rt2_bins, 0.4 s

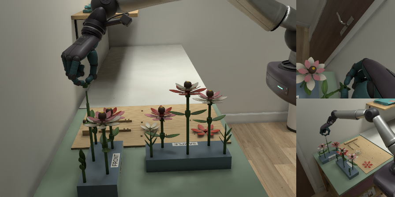R 745 220 274, 2 6 -100, 59 80 6, 2, tips 17 33 107, 19 57 108, 6 43 69, -10 41 62, -21 40 56. Base. Camera 572 1075 532, 0 -94 -33, -100 1 -4

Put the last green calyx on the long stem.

0 127 128 120 128 128 128 255 128 128 128 128 128 128 128 128 128 128 128 128 128 128 128 128 128 128
